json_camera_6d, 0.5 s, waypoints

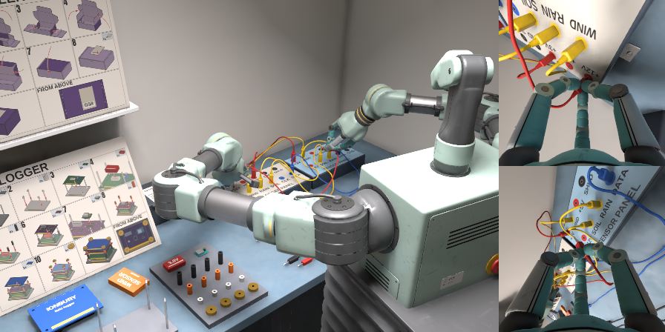R 245 -61 1717, -51 50 70, 36 86 -35, 2, tips 0 -3 144, 11 5 146, -11 4 146. L -52 40 1643, 5 33 94, -9 94 -32, 5, tips 0 8 144, 11 -4 144, -11 -5 144. Base. Camera 910, 0 -87 -49
{"right": {"position": [0.245, -0.061, 1.717], "rotation": [0.779, -0.071, 0.624, 0.362, 0.862, -0.354], "gripper": 0.002, "thumb": [0.000, -0.003, 0.144], "index": [0.011, 0.005, 0.146], "middle": [-0.011, 0.004, 0.146]}, "left": {"position": [-0.052, 0.040, 1.643], "rotation": [0.994, 0.069, -0.080, -0.092, 0.942, -0.324], "gripper": 0.005, "thumb": [0.000, 0.008, 0.144], "index": [0.011, -0.004, 0.144], "middle": [-0.011, -0.005, 0.144]}, "base": [0.000, 0.000, 0.000]}

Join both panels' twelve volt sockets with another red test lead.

{"right": {"position": [0.233, -0.087, 1.708], "rotation": [0.779, 0.626, 0.024, -0.362, 0.480, -0.799], "gripper": 0.000, "thumb": [0.000, 0.005, 0.139], "index": [-0.007, -0.002, 0.136], "middle": [0.005, -0.003, 0.137]}, "left": {"position": [-0.052, 0.042, 1.644], "rotation": [0.994, 0.069, -0.081, -0.092, 0.940, -0.327], "gripper": 0.000, "thumb": [0.000, 0.007, 0.144], "index": [-0.008, -0.001, 0.134], "middle": [0.008, 0.000, 0.134]}, "base": [0.000, 0.000, 0.000]}
